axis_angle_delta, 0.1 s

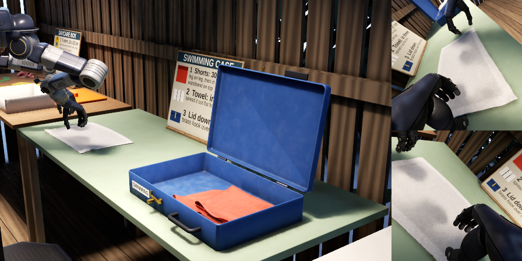R 310 -84 97, -1 -1 -100, 98 20 -1, 46, tips 15 17 124, 21 77 125, 4 78 126, -12 78 122, -28 79 109. L 381 222 86, 1 -2 -100, -26 96 -2, 46, tips 15 -16 124, 21 -77 126, 4 -77 125, -13 -78 122, -27 -79 109. Base. Camera -515 -2232 716, 55 79 -28, 82 -58 -1

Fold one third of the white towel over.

right position: 0.0 2.7 0.1; rotation: 0.00 0.01 1.00 6.5; gripper: 4.6; thumb: 0.1 0.0 0.0; index: 0.0 0.0 0.0; middle: 0.0 0.0 0.0; ring: 0.0 -0.1 0.0; little: 0.0 0.0 0.0
left position: 1.4 -0.1 0.0; rotation: -0.84 0.09 -0.54 0.8; gripper: 4.6; thumb: 0.0 0.0 0.0; index: 0.0 0.0 0.0; middle: 0.0 0.0 0.0; ring: 0.0 0.0 0.0; little: 0.0 0.1 0.0
base: 0.0 0.0 0.0
